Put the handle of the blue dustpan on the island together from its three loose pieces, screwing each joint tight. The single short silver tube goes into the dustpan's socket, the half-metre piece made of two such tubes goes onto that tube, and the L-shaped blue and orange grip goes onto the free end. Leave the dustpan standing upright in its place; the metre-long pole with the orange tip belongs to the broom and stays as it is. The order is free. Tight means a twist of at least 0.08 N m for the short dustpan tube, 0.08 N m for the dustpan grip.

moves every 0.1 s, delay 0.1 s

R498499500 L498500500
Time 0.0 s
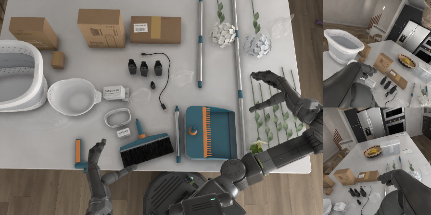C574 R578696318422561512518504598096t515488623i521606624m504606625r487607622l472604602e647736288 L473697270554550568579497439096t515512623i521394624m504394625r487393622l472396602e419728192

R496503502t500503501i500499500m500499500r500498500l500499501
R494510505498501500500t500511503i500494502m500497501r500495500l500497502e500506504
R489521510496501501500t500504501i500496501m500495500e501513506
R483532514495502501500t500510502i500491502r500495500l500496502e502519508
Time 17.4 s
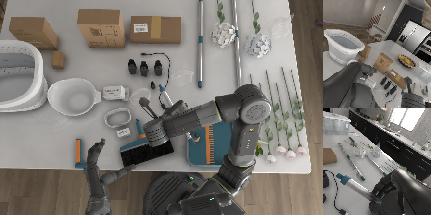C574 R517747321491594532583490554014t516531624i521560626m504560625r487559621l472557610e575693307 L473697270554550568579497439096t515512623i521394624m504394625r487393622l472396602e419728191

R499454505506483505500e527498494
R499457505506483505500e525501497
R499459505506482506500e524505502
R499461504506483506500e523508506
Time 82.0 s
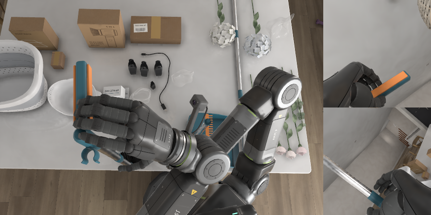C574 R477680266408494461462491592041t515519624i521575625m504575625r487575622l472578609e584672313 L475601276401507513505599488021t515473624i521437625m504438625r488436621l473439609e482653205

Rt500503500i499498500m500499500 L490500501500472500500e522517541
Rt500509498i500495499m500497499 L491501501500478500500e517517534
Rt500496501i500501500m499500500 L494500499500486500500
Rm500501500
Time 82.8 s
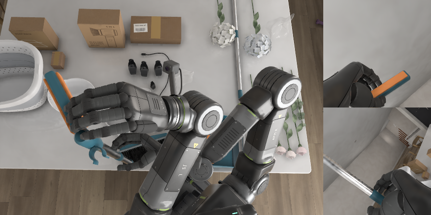C574 R477680266408494461462491592038t515521625i521573625m504574625r487574622l472576609e583671312 L472601275404507474509599492021t515473624i521437625m504438625r488436621l473439609e493661222

hold
R498500501 L498499501
hold
hold
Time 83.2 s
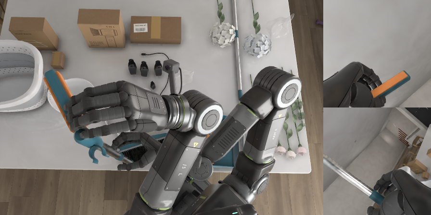C574 R476680267408494461462491592038t515520624i521573625m504574625r487574622l472576609e584672313 L472601276404507474509599492021t515473624i521437625m504438625r488436621l473439609e494661222

hold
hold
hold
hold
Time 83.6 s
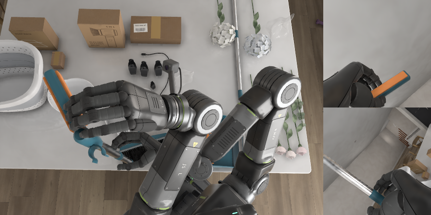C574 R476680267408494461462491592038t515520624i521573625m504574625r487574622l472576609e583672313 L472601276404507475509599492021t515473624i521437625m504438625r488436621l473439609e494661222

hold
hold
hold
hold
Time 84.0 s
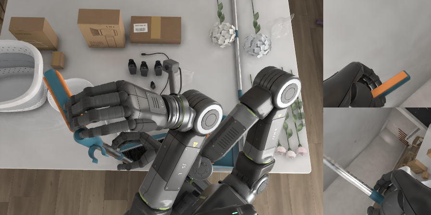C574 R476680267408494461462491592038t515520624i521573625m504574625r487574622l472576609e583672313 L472601276404507475509599492021t515473624i521437625m504438625r488436621l473439609e494661222

hold
Rt500501500r500499500
R501500500r500497500l500497500
R502501502t500509499i500496500m500498500r500495500l500494500
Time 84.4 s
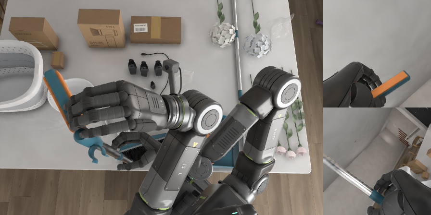C574 R476680267408494461462491592038t515521624i521573625m504574625r487573622l472576609e583672313 L472601276404507475509599492021t515473624i521437625m504438625r488436621l473439609e494661222

Rt500502500i500498500r500498500l500498500
Rt500504500i500495500m500495500r500494500l500495500
Rt500503500i500496500m500495500r500494500l500495500 Li499512496l499501499
Ri500495500m500495500
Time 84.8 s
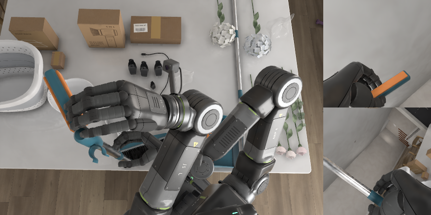C574 R477681268408494461462491592029t515525624i521569625m504570625r487568622l472570609e585673313 L472601276404507475509599492021t515473624i521437625m504438625r488436621l473439609e494661222

Rt500503500i500495500m500495500r500494500l500495500
Rt500503500i500495500m500495500r500494500l500495500
Rt500503500i500495500m500495500r500494500l500495500
Rt500503500i500495500m500495500r500494500l500494500
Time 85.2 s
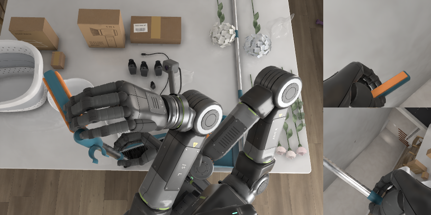C574 R477681267408494461462491592020t515529624i521564625m504564625r487560622l472564609e584672313 L472601276404507475509599492021t515473624i520437625m504438625r488436621l472439608e493661222

Rt500499500i501500500m500495500r500499499l500494500
Ri500501500m500495500l500494500
Rm500495500l500494500
Rt501515497i499492498m500498499r500499500l500499500
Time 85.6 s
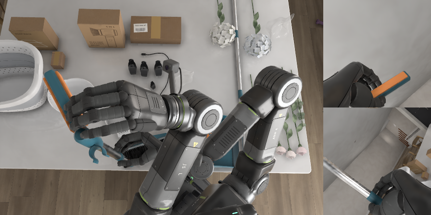C574 R477681267408494461462491592019t515527625i521563626m504559626r487558621l472557609e584673313 L472601276404507475509599491021t515473624i520437625m504438625r488436621l472439608e494661222

Rt502526492i499486496m500496497r500498499
Rt501519494i500491497m500497497r500499500
Rt501519493i500490496m500494497r501497499l500501500
Rt501521493i500488496m500493497
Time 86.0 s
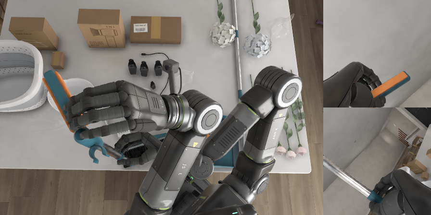C574 R477681267408494461462491592014t516531624i521561625m504560625r487559621l472556609e584672313 L472601276404507474509599492021t515473624i520437625m504438625r488436621l472439608e494661222

Rt502523492i500486495r501496499 Lt500480494l501501500
Rt502524491
Rt502525491i499485495m501492497
hold
R499499498t501526490r500496498
Rt502527489i500485494m500491496
Ri500484494
Rt502528489
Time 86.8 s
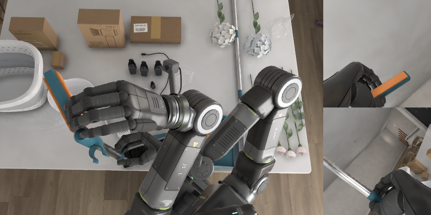C574 R477681267408494461462491592013t516531624i521560625m504559625r487557621l472557609e584672313 L472601276404507474509599491021t515473624i520437625m504438625r488436621l472439609e494661222

Rt502529488
hold
Rt502530487i499483493 L499500498500502500500
Rt502531487m500491496 L501500498500507500500
Ri499482493 L503499498500513500500
R498498498t502532486m501490495 L505499497501517500500
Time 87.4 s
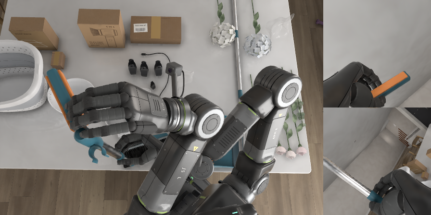C574 R477681267408494461462491592013t516532624i521560625m504559625r487557621l472557609e584672313 L472601276402507481508599491021t515473624i520437625m504438625r488436621l472439609e492660221

Ri499481492 L505499496501519500500
L506500496500520500500
L506500496500520500500
L505500497500520500500
